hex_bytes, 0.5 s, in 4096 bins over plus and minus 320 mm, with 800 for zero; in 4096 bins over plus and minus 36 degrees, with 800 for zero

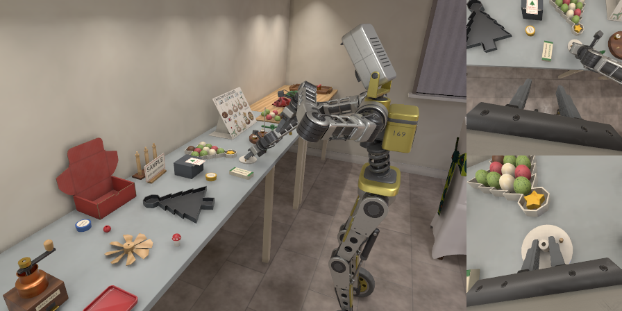R 80 749 1655, -56 71 43, 60 -1 80, 19. L 213 461 1328, -40 87 30, 60 0 80, 50. Base. Camera 774, 0 41 91, 100 1 0

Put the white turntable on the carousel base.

85D8097AA800800800EFB8008008008008008008B7800800800
